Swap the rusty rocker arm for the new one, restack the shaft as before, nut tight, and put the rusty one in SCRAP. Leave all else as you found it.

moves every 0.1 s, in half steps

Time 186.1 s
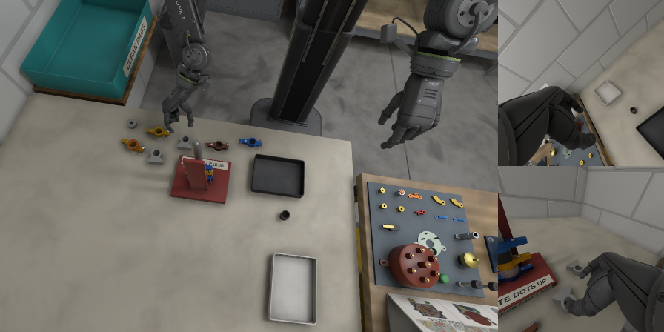C567 R466670350519587455408500460027t512512604i512567606m506536562r492534555l482533550e462580431 L573597310500600500511500599026t512487605i513435605m505463562r491466556l482467550e645524350

R496552542498514500500
R499530526
R499514514500504500500
hold
R502500502500502500500
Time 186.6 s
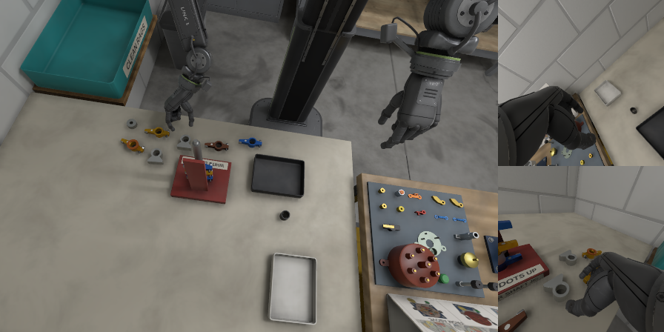C567 R465675355517587453406500465027t512512604i512567606m506536562r492534555l482533550e464584432 L573597310500600500511500599026t512487605i513435605m505463562r491466556l482467550e645524350

hold
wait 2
R509504484500498500500
R513512468500496500500
R515524461500494500500
R515532465
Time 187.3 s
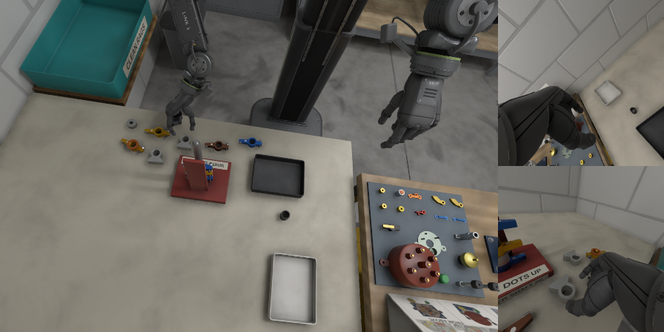C567 R466676352518587453407500464027t512512604i512567605m506536562r492534555l482533550e465587431 L573597310500600500511500599026t512487605i513435605m505463562r491466556l482467550e645524350

R511536476
R508534488
R504524498
hold
hold
